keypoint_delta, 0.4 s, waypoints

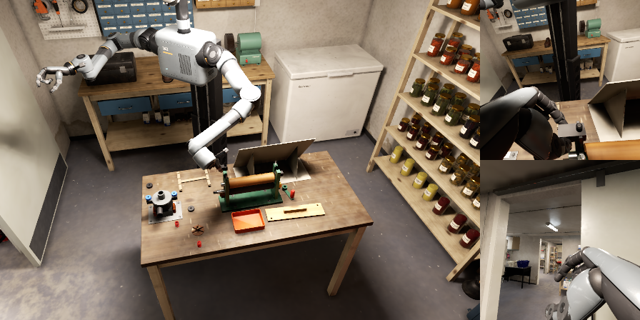R -902 732 1327, -27 57 -78, -80 -58 -15, 23, tips 17 19 124, 26 73 125, 6 44 75, -13 40 66. L -91 1018 1091, 42 89 18, 49 -6 -87, 6, tips 17 -29 123, 25 -58 125, 6 -45 63, -14 -43 56. Base. Camera 1288, 1 66 75, 100 -1 0

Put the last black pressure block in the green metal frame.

R499501501497497499504502500t500500500i500500500m500500500r500500499 L500506500497500505503500495t503490498i499510497m500500501r500500500 B500500501
